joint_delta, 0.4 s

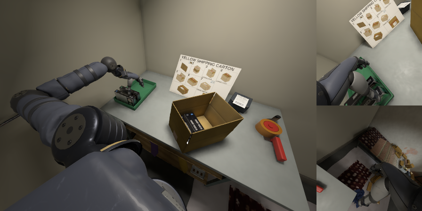R joints 99 51 -88 85 -114 103 -86, 597 -378 1060, -6 14 -99, 40 -90 -15, 90, tips 15 -6 124, 21 99 125, 4 99 125, -13 99 122, -28 100 105. L joints 112 117 -109 107 89 -57 -6, 360 565 945, 0 -8 -100, -100 -5 0, 96, tips 15 9 124, 21 -102 125, 4 -103 125, -12 -103 122, -28 -102 104. Torso joints 679. Base. Head 48 48. Camera 103 59 1389, 45 50 -74, 74 -67 0

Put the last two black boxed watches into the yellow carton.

R500501500500500499500500t501501500m500500500r500500500l500500500 L516526475377494536469499t500500500i500500500m500500500r500500500l499499500 B500500500
